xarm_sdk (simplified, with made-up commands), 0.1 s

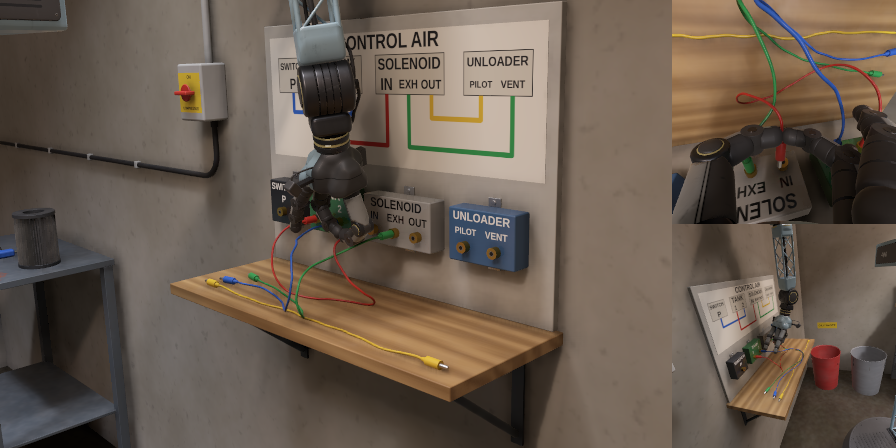R 611 -259 124, 31 10 -94, 37 90 22, 0, tips 0 -13 158, 30 98 175, 0 7 161, -30 98 175. Camera -527 -886 433, 85 48 -21, 48 -88 -3
arm.set_servo_cartesian([610.9, -258.9, 123.9, 166.8, 14.2, 154.6])
arm.set_gripper_position(0)
arm.move_thumb(0.0, -13.1, 158.2)
arm.move_index(30.3, 97.6, 174.7)
arm.move_middle(0.0, 7.1, 160.5)
arm.move_ring(-30.3, 97.7, 174.9)

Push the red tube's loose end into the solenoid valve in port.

arm.set_servo_cartesian([611.3, -260.8, 120.6, 167.4, 10.8, 158.3])
arm.set_gripper_position(2)
arm.move_thumb(0.0, -10.0, 156.7)
arm.move_index(30.3, 101.5, 172.7)
arm.move_middle(0.0, 2.2, 158.0)
arm.move_ring(-30.3, 100.9, 172.7)
